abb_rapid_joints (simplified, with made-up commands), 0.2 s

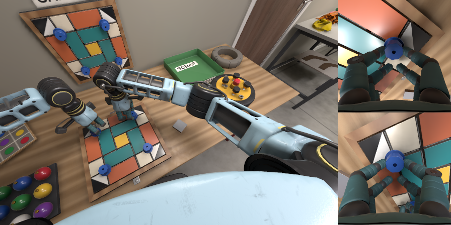R joints 66 -6 -70 70 -121 101 75, 454 95 51, 0 0 -100, -99 11 0, 25, tips 18 -20 131, 19 21 131, -19 13 129, -19 -12 129. L joints 86 61 -96 116 84 -82 -80, 423 232 51, 0 -1 -100, 71 71 -1, 25, tips 19 19 131, 19 -22 131, -19 -11 128, -19 11 129. Torso joints 693. Base. Head -14 57. Camera 122 -15 529, 52 -13 -84, -25 -97 0
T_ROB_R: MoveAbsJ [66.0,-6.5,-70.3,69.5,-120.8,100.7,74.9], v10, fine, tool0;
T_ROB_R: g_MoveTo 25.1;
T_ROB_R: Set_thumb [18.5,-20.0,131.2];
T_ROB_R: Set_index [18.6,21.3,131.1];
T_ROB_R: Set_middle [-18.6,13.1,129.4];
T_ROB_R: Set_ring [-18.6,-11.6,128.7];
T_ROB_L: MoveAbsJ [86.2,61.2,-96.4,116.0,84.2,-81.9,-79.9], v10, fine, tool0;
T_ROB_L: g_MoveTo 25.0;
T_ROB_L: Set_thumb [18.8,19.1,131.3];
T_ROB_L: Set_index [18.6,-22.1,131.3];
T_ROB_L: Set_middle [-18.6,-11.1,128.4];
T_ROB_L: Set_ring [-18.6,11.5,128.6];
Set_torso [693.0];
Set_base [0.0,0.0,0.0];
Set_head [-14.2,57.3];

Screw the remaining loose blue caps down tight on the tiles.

T_ROB_R: MoveAbsJ [63.3,-7.6,-65.4,67.4,-126.1,102.8,112.5], v100, fine, tool0;
T_ROB_R: g_MoveTo 10.3;
T_ROB_R: Set_thumb [18.6,-13.6,129.4];
T_ROB_R: Set_index [18.6,11.8,128.7];
T_ROB_R: Set_middle [-18.6,12.8,129.3];
T_ROB_R: Set_ring [-18.6,-12.0,129.3];
T_ROB_L: MoveAbsJ [87.0,61.6,-97.8,118.7,84.0,-81.6,-118.5], v60, fine, tool0;
T_ROB_L: g_MoveTo 10.1;
T_ROB_L: Set_thumb [18.7,12.8,129.5];
T_ROB_L: Set_index [16.6,-12.1,128.3];
T_ROB_L: Set_middle [-18.6,-10.9,128.2];
T_ROB_L: Set_ring [-18.6,11.3,128.3];
Set_base [-0.1,-0.2,0.0];
Set_head [-14.1,57.3];
